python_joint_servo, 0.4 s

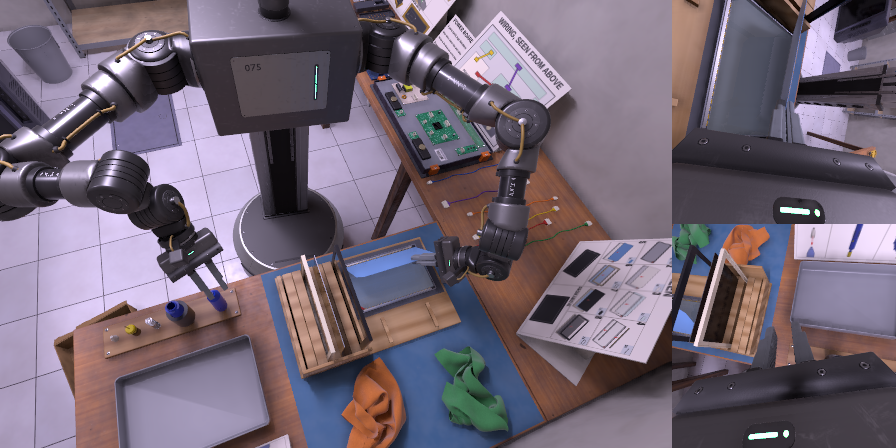R joints 85 50 -74 130 -75 -26 -42, 536 -217 244, 57 30 -76, 46 -89 0, 22. L joints 98 35 -135 72 -46 62 -119, 514 288 113, -42 -58 -70, -83 -8 56, 0. Torso joints 753. Base. Camera 798 -78 977, -44 18 -88, 23 97 8
right.servo_j([1.483, 0.870, -1.291, 2.277, -1.313, -0.452, -0.741])
right.gripper.move(0.022)
left.servo_j([1.702, 0.617, -2.351, 1.260, -0.799, 1.088, -2.083])
left.gripper.move(0.000)
torso.move(0.753)
base.move(0.000, 0.000, 0.000)

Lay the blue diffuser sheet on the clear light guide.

right.servo_j([1.620, 0.707, -1.500, 2.294, -1.331, -0.548, -0.455])
left.servo_j([1.638, 0.566, -2.374, 1.127, -0.758, 1.136, -2.109])
left.gripper.move(0.028)
torso.move(0.754)
